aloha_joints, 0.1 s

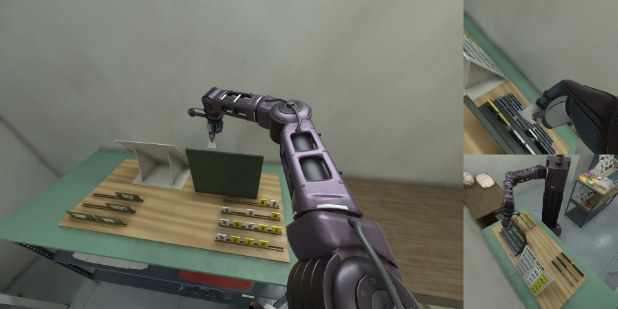R joints 105 44 -110 63 86 -68 56, 630 -320 313, -13 17 -98, 82 -54 -20, 0, tips 13 33 104, 19 46 105, 5 46 105, -9 35 47, -18 35 43. Torso joints 790. Base. Camera 122 -53 683, 63 -46 -63, -59 -81 0
[1.839, 0.761, -1.927, 1.100, 1.495, -1.190, 0.982, 0.00, 0.013, 0.033, 0.104, 0.019, 0.046, 0.105, 0.005, 0.046, 0.105, -0.009, 0.035, 0.047, -0.018, 0.035, 0.043, 0.790, 0.000, 0.000, 0.000]

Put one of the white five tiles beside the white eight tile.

[1.743, 0.773, -1.988, 1.110, 1.462, -1.103, 1.142, 0.00, 0.013, 0.040, 0.102, 0.018, 0.041, 0.103, 0.005, 0.041, 0.103, -0.009, 0.036, 0.047, -0.018, 0.035, 0.044, 0.790, 0.000, 0.000, 0.000]
